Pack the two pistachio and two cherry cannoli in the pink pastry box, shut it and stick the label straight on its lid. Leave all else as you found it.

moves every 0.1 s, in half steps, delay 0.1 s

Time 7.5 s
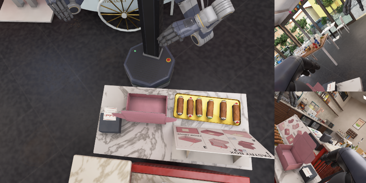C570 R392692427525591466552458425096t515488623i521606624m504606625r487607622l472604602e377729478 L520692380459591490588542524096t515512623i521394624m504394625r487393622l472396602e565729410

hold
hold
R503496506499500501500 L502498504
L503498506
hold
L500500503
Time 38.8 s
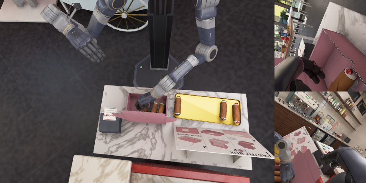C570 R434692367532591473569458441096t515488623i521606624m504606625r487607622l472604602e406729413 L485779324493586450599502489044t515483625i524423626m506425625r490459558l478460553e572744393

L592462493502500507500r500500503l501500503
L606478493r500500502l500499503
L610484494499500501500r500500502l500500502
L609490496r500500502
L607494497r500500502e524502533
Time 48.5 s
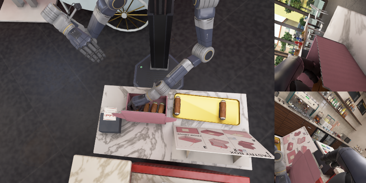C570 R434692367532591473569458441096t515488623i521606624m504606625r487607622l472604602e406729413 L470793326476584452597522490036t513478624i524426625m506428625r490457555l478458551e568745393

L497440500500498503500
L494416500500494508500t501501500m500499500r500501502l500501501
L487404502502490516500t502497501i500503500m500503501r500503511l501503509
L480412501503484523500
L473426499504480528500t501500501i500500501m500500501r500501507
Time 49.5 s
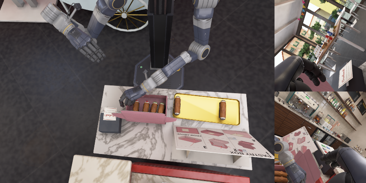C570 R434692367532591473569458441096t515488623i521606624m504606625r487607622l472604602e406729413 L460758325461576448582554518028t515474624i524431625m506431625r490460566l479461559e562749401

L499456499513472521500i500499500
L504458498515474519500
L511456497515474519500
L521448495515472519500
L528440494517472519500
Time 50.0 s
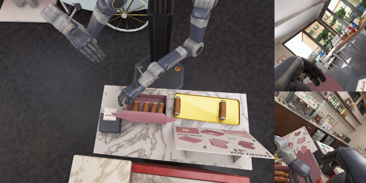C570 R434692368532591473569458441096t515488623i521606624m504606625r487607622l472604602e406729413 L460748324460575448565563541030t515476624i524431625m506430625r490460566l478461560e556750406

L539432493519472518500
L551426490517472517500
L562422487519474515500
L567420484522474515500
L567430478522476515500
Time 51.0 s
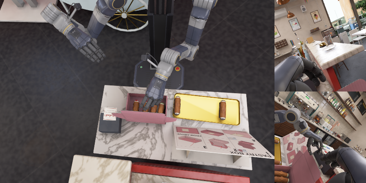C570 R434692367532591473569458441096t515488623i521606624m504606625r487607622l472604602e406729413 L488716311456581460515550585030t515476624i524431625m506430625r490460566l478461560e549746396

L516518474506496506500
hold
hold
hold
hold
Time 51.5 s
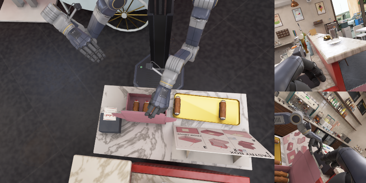C570 R434692368532591473569458441096t515488623i521606624m504606625r487607622l472604602e406729413 L492720305454581464509545589030t515476624i524431625m506430625r490460566l478461560e549745394

hold
hold
Ri501500500r500492501l500499501
Ri502500500m501500500r500462496l502480507
Ri502500500m502500500r502438471l505448498
Rr502448450l507438471
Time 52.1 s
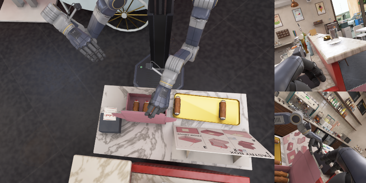C570 R434692367532591473569458441096t515488623i523605624m505606625r487579621l473591608e406729413 L492720305454581464509545589030t515476624i524431625m506430625r490460566l478461560e549745394

Rr503476452l505461452
Rl502488463
Rl500501484
Rr500500498
Rt500508501i500489501m500492500l500500498 L503510503
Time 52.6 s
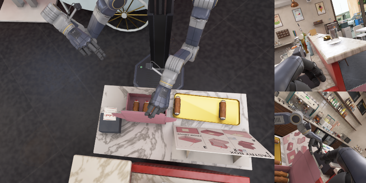C570 R434692367532591473569458441096t515488623i523606624m506606625r490540567l478539561e406729413 L492720305454581464509545589030t515476624i524431625m506430625r490460566l478461560e549745394

Rt500512501i500485501m500488500 L503528503
Rt500513501i501487500m500488500 L501540501t500496500i500504500m500505500
Rt500512500i501489500m500488500 L501544501
Rt500506500i500495500m500489500 L503534503t500496500i500504500m500505500
Rt500505500i500496500m500495500 L503514503t500497500i500504500m500505500
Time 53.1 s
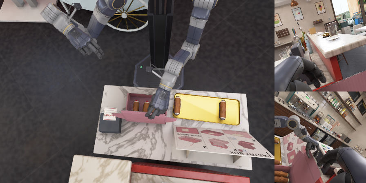C570 R434692367532591473569458441069t515504624i524587625m506590625r490540566l478539560e406729413 L492729305454581464509545589023t515472624i524434625m506435625r490460566l478461560e551747399

Rt500502500i500499500m501500500 Lt500497500i500504500m500505500
Rt500506500i500497500m500499500r500500498l501501499 Lt500497500i500504500m500505500
Rt500503500i500499500m500498500r500500499 Lt500497500i500504500m500505500
Rt500503500i500498500m500497500 Lt500497500i500504500m500505500
Rt500499500i500501500m500499500r500500501 Lt500497500i500505500m500505500
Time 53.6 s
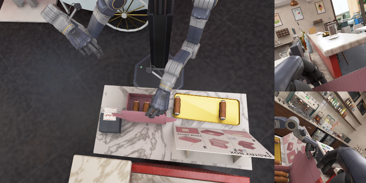C570 R434692367532591473569458441059t515510624i524583625m506585625r490540565l479539559e406729413 L492730305454581464509545589012t515468624i524440625m506442625r490460566l478461560e552748400

Lt500496500i500505500m500505500
Rt500499500i500501500 L503500500492500500500t500496500i500505500m500505500
L503504500479500502500t500496500i500505500
L503510500469500504500t499500500m501500500
L503514500466500504500t500497499i499503499m500501499r500500499l501500499
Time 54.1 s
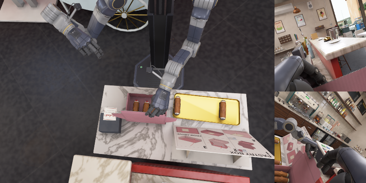C570 R434692367532591473569458441060t515509624i524584625m506584625r490540566l479540559e406729413 L492730304453576455509555583001t516464624i525445626m506449626r490460566l478461560e553749403

L503520500468500502500t500493497i498506497m500503497r500500497l501500497
L501526499469500504500t500490497i497508496m499505497
L501532499468500505500t499492498i497509496r500500497l501500497
L503536497468500502500t499494498i498510496r500500497l501500497
L501536496472500501500t498496499m500506497r500500497
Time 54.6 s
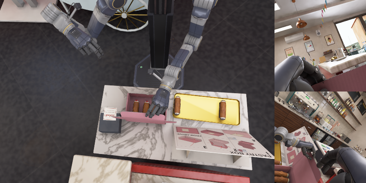C570 R434692368532591473569458441060t515509624i524584625m506584625r490540566l479540559e406729413 L492733303450556433506579562000t517459623i524444625m506448625r490460563l479461556e557752415

L500534497479500502500
L500532500484502502500t498497499i498507498m500507497r500500497l500500498
L501528501484500502500
L501528499480500501500
L500536500475500501500t499494498i499504498r500499498l500499498e475496503
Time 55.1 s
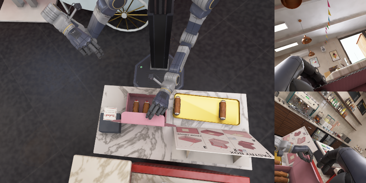C570 R434692368532591473569458441060t515509624i524584625m506584625r490540566l479540559e406729413 L492739302449539423505590542000t516461623i523448625m507448625r491461559l479461553e551752422

L501540499469500504500
L501542496469500504500
L503520503i500502500r499499499l500499499
L505482518508498500500
L505466527518500498500
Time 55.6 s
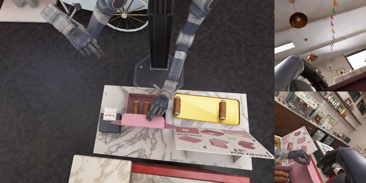C570 R434692367532591473569458441060t515509624i524584625m506584625r490540566l479540559e406729413 L492743303449525417503596527000t515462624i523448625m507448625r490459557l478459551e549752422

L505478518511500500500m499508496r500498499l500499500
hold
hold
L501502499
hold
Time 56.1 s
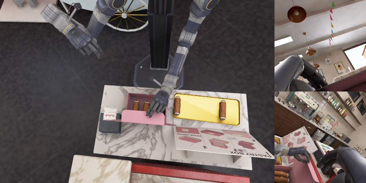C570 R434692367532591473569458441060t515509624i524584625m506584625r490540566l479540559e406729413 L492740305450529419503595532000t515462624i524448625m506449625r490457556l478458551e551752424

hold
R506498503
hold
R504500501
hold
hold
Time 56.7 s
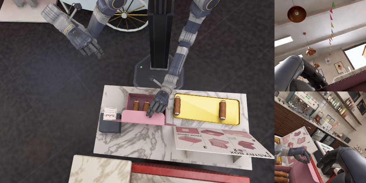C570 R434692367532591473569458441060t515509624i524584625m506584625r490540566l479540559e406729413 L492740305449529419503595532000t515462624i524448625m506449625r490457556l478458551e551752424

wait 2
Le511502494
hold
Le515500493
hold
Le513500493
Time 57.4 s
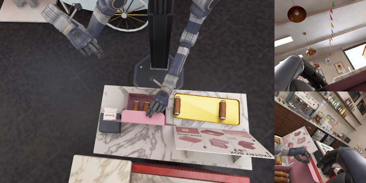C570 R434692367532591473569458441060t515509624i524584625m506584625r490540566l479540559e406729413 L492740305449529419503595532000t515462624i524448625m506449625r490457556l478458551e554752423

hold
Le513502493
L503498503
L505490515510500498500
L508476532518500498500
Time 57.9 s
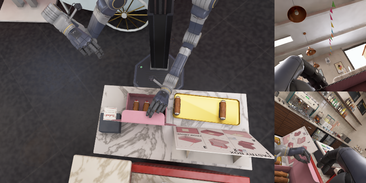C570 R434692367532591473569458441060t515509624i524584625m506584625r490540566l479540559e406729413 L492740305449529419503595532000t515462624i524448625m506449625r490457556l478458551e557753422

L508472544521500498500
L507484548517500500500
R504498501 L506496549508500500500t499491497m499508496
L507500548507500498500
L505500527508500500500
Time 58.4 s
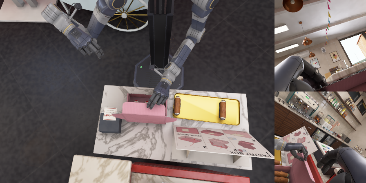C570 R434692367532591473569458441060t515509624i524584625m506584625r490540566l479540559e406729413 L494737318450542425505588546000t515462624i524448625m506449625r490457556l478458551e566752431

L503496497508498500500
L500492483507498498500t500494498m500506497
L500494489t500498500i500501500m500502499
L501498499t500501500i500499500m500499500
Lt500502500i500497500m500497500
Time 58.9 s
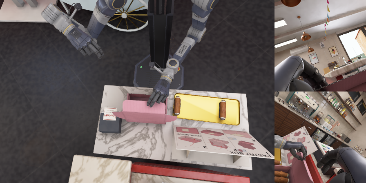C570 R434692367532591473569458441060t515509624i524584625m506584625r490540566l479540559e406729413 L493736317450547427505586551000t515462624i524448625m507449625r490457556l478458551e564753430

Lt500503500i500496500m500496500
Lt500504500i500494500m500495500
Lt500513500i500486500m500485500r500503503l500501501
Lt500510500i500487500r500502506l501502505
Lr500501505l500501504
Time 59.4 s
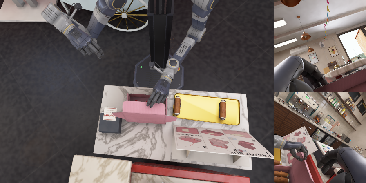C570 R434692367532591473569458441060t515509624i524584625m506584625r490540566l479540559e406729413 L493736317450547427505586551020t515472624i524437625m507437625r490459558l478459552e564753430

Lr500500503l501502504
Lr500500502l500501504
Lr500500502l501501504
Lr500500502l500500502
Lr500500502l500500501
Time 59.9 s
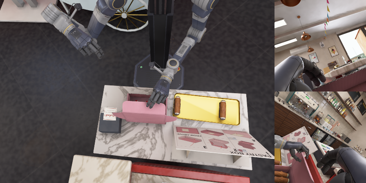C570 R434692367532591473569458441060t515509624i524584625m506584625r490540566l479540559e406729413 L493736317451547427505586551029t515476624i524431625m507431625r490460563l479461558e564753430

L504498504r500500502
L509492511r500500502
R504502498 L517486519
R508512477499500499500e503508514 L530478526499500501500
R513524452494500497500e503514525 L545470526496498504500
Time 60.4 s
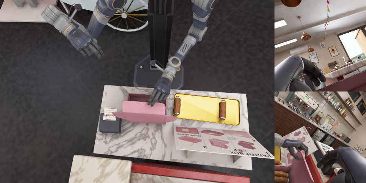C570 R435693365533590473569457441060t515509624i524584625m506584625r490540566l479540559e407730414 L497733321450546427505586551030t515476624i524431625m507431625r490460566l478461559e567752433

R517536430491500495500e505516530 L564460514493496507500
R519544416491500495500e513518518 L579456501490496507500e501496531
R520546412490502496500e525520497 L583460491490498499500e488496524
R520548409489502495500e534522485 L577468485491502489500
R520548409487500493500 L552480489492508479500
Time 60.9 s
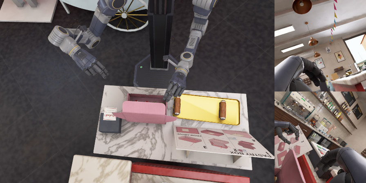C570 R439703345536587467567451444060t515509624i524584625m506584625r490540566l479540559e409733417 L515724321452540422503589545030t515476624i524431625m507431625r490460566l478461559e568751440

R520548412489500495500 L530490492498512473500
R519548413489500495500 L514498497508514474500
R517550412487498493500 L504504501518512478500
R513556413487492490500 L490508507525510482500
R509562418486488489500 L478510512529506484500
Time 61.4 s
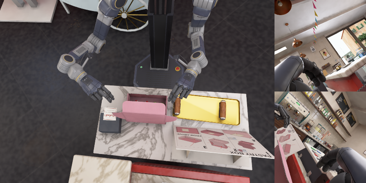C570 R444717319543581459564441451060t515509624i524584625m506584625r490540566l479540559e417737411 L520723319454556431527583549030t515476624i524431625m507431625r490460566l478461559e563752434

R506564421486492489500 L468512516531504482500
R502562425488496489500 L462514519528502479500
R503554436490496490500 L461516521526502478500
R503540453491498495500 L460516522525502477500
R504520476 L458518521523502478500
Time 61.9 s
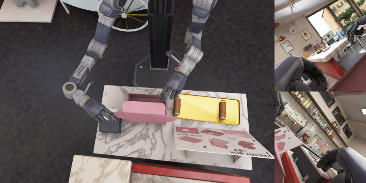C570 R445734299554571455561430462060t515509624i524584625m506584625r490540566l479540559e421734400 L511728324465580451543560568030t515476624i524431625m507431625r490460566l478461559e559753424

L462516519521500481500
L479508513512500487500
hold
hold
hold
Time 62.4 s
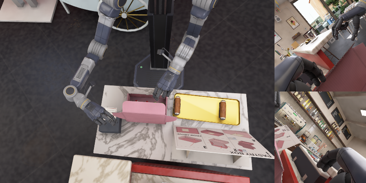C570 R445735297554570454561430463060t515509624i524584625m506584625r490540566l479540559e422733398 L504732328475589462549546574030t515476624i524431625m507431625r490460566l478461559e554752417

Li500499500
Lt517493500i501485501m500493502r500500502
Lt541473491i502464497m500474505r499499521l501501507
Lt549454476i503442483m499445497r495469550l496491531
Lt532442461i502448476m498433481r493416542l486453543
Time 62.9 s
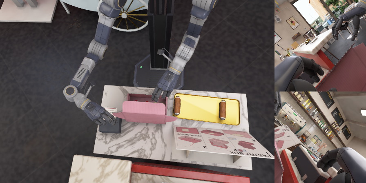C570 R445735297554571454561430463060t515509624i524584625m506584625r490540566l479540559e422733398 L505732328475589462550546574039t556452616i526393622m507401630r489457593l480461572e554752417

Lt501445457i501465477m498452479r493400506l479422519
Lt488465473i500485487m499478485r497435485l483432495
Lt492485487i500493493m499491491l493464483
Lt493495497m500492492r500492492l501490492
L501502499l503495496
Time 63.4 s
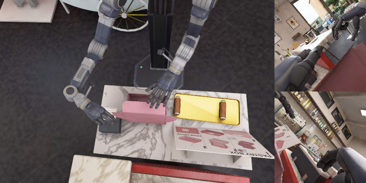C570 R445735297554571454561430463060t515509624i524584625m506584625r490540566l479540559e422733398 L505732328475589462550546574029t559397574i527357597m504349605r482360602l458381589e554752417

L500520483m500497497l502496497
L499540466
L499554455l500499499
L497562456
L499562472
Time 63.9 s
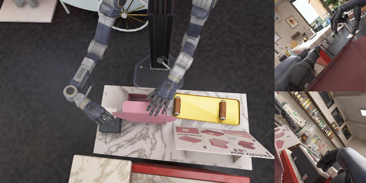C570 R445735297554571454561430463060t515509624i524584625m506584625r490540566l479540559e422733398 L504741319475589462550546574029t556396574i527357597m505347602r482356598l460377585e554752416

R504502504501500499500 L501558490
R514514505504500498500 L503552503
R521528507507498498500 L503548508
R526536505510498498500 L503542506t499500501
R521534509508500500500 L501532501
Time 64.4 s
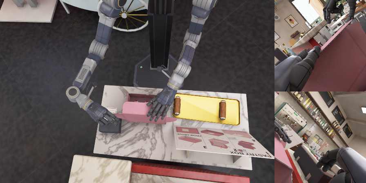C570 R448740297555572457560430461060t515509624i524584625m506584625r490540566l479540559e423734399 L504756317474589462549546574029t556396574i527357597m505347602r482356598l460377585e557753421

R508518527506500500500 L501518501t499500501
R496504545 Ll500501501
R497498555 Ll500501501
R507500554 Lt499501502i500503504l500501500
R517500543 Ll500500499
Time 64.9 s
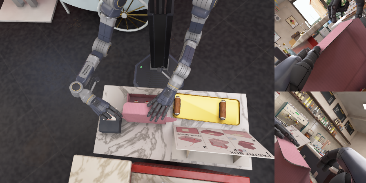C570 R450743307555573460560432458060t514509624i524584625m506584625r490540566l479540559e426739406 L504759318474588461549547573030t556396574i527354594m505346602r482356598l460377585e558753423

R524500536t501500500 Li500504504
R529498528 Li500503504l500499500
R530498520t502500500 Li500504505l500500501
R531498510t503500500 Li499505506
R531500505500500500500e504504507 Li499506506
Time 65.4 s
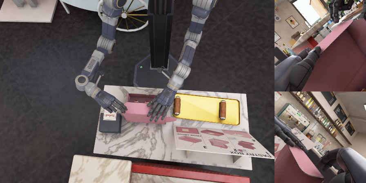C570 R457744315555573460560432458060t514509624i524584625m506584625r490540566l479540559e431745414 L504759317474588461549547573031t556397575i527355595m505346602r482356598l460377585e558753423

R525500499 Lt499499500
R520500499t502501500
R514504500 Li500505506l500499499
R508510500 Lt501500500
R504516498 Lt500500501l500499499
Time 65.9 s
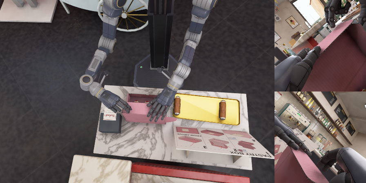C570 R461744315555573460560432458060t516509624i524584625m506584625r490540566l479540559e432746415 L503759317474588461549547573030t556396574i527355595m505346602r482356598l460376584e558753423

R503516500 L501500501t501500500i500506506l500501500
R501508501 L501480501t499500500l500500499
Rt500501501 L506456500506500497500t501500500i499506506l500501501
Rm500498500 L511438497510504498500t497499500i499505505
Rm500497500 L521436492517508497500t498499500i500498498
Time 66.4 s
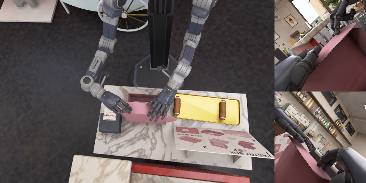C570 R461746315556573460560431458062t516509625i524586625m506586625r490540566l479540559e433746415 L504751317474590465550544574027t556396574i526362602m505346602r482356598l460377585e555752418

Rm500499500 L543456486524512492500t500501500i500495496
Rt500506499i500497500m500497499r500500499 L566476480528512491500t501500500i501495495
Rt500507499i500496500m500496499r500500497l500500498 L580490480529512489500i500498497
L589498479529512486500
Rt500503500m500496500r500500497l500500497 L590506481529512486500i500499499
